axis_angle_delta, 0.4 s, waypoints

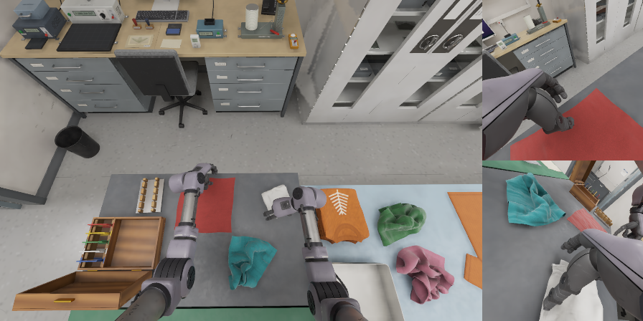R 343 -183 837, 0 0 -100, -15 99 0, 96, tips 15 -13 123, 26 103 125, 5 106 126, -11 40 66, -27 37 59. L 527 128 862, -8 -28 -96, -97 25 1, 40, tips 15 -19 124, 23 -74 125, 5 -74 125, -11 -40 67, -27 -38 59. Base. Camera 220 -2 1737, 41 -1 -91, -3 -100 0

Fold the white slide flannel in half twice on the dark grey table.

right position: 0.2 -0.5 0.1; rotation: 0.43 -0.79 0.44 1.5; gripper: 8.0; thumb: 0.1 1.4 0.1; index: -0.1 -0.9 0.0; middle: 0.0 -1.0 -0.1; ring: 0.0 0.0 -0.1; little: 0.0 0.0 0.0
left position: 0.0 0.0 0.0; gripper: 4.0; thumb: 0.0 0.0 0.0; index: 0.0 0.0 0.0; middle: 0.0 0.0 0.0; ring: 0.0 0.1 -0.1; little: 0.0 0.0 0.0
base: 0.0 0.0 0.0
